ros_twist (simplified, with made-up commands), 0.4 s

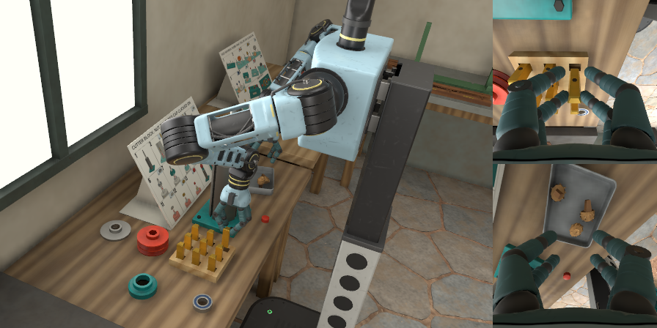R 295 -247 130, 0 0 -100, -81 -59 0, 44, tips 19 -30 131, 19 30 131, -19 30 131, -19 -30 131. L 259 120 98, 0 20 -98, -100 0 0, 23, tips 19 19 131, 19 -20 131, -19 -15 130, -19 14 130. Base. Camera -81 1073 954, 26 -80 -53, -92 -37 11

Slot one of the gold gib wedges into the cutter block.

right_twist: {linear: {x: 0.000, y: 0.000, z: 0.000}, angular: {x: 0.00, y: 0.00, z: 0.00}}
right_gripper: {position: 0.044}
right_thumb: {thumb_x: 0.000, thumb_y: 0.000, thumb_z: 0.000}
right_index: {index_x: 0.000, index_y: 0.000, index_z: 0.000}
right_middle: {middle_x: 0.000, middle_y: 0.000, middle_z: 0.000}
right_ring: {ring_x: 0.000, ring_y: 0.000, ring_z: 0.000}
left_twist: {linear: {x: -0.004, y: -0.064, z: 0.190}, angular: {x: -0.02, y: 0.00, z: -0.99}}
left_gripper: {position: 0.023}
left_thumb: {thumb_x: 0.000, thumb_y: 0.000, thumb_z: 0.000}
left_index: {index_x: 0.000, index_y: 0.000, index_z: 0.000}
left_middle: {middle_x: 0.000, middle_y: 0.000, middle_z: 0.000}
left_ring: {ring_x: 0.000, ring_y: 0.000, ring_z: 0.000}
cmd_vel: {linear: {x: 0.000, y: 0.000}, angular: {z: 0.000}}
